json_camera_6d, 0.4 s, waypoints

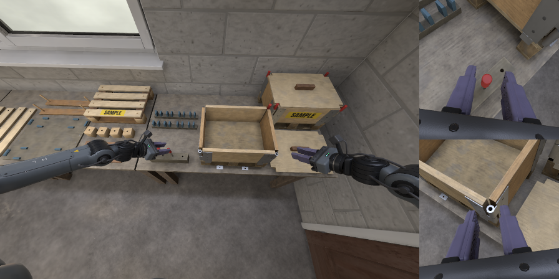R 375 58 593, -45 -15 88, 78 -56 30, 30. L -234 45 737, 54 -1 84, 59 71 -38, 36. Base. Head 6 62. Camera 867, 0 -47 -88
{"right": {"position": [0.375, 0.058, 0.593], "rotation": [-0.444, -0.817, -0.368, 0.776, -0.556, 0.297], "gripper": 0.030}, "left": {"position": [-0.234, 0.045, 0.737], "rotation": [0.594, -0.702, -0.393, 0.593, 0.712, -0.376], "gripper": 0.036}, "base": [0.000, 0.000, 0.000], "head": [0.106, 1.081]}

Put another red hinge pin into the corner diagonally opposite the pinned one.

{"right": {"position": [0.374, 0.058, 0.593], "rotation": [-0.444, -0.817, -0.368, 0.777, -0.555, 0.297], "gripper": 0.030}, "left": {"position": [-0.224, 0.051, 0.765], "rotation": [0.588, -0.705, -0.397, 0.593, 0.709, -0.380], "gripper": 0.000}, "base": [0.000, 0.000, 0.000], "head": [0.123, 1.080]}
